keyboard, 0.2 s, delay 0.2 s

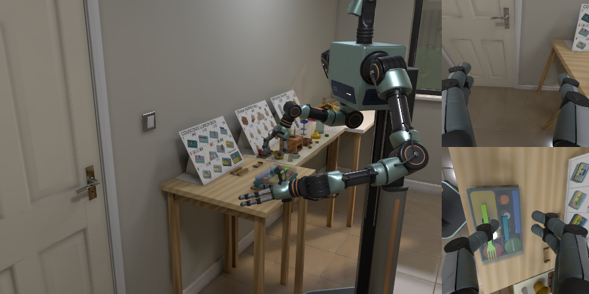R 246 631 1898, -38 92 0, -78 -32 53, 49, tips 0 -34 146, 12 32 147, -12 32 147. L 108 579 1297, -82 32 47, 51 4 86, 126, tips 0 75 145, 12 -74 147, -12 -74 147. Base. Camera 1661, 0 30 95, 100 1 0

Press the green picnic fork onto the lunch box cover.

esc
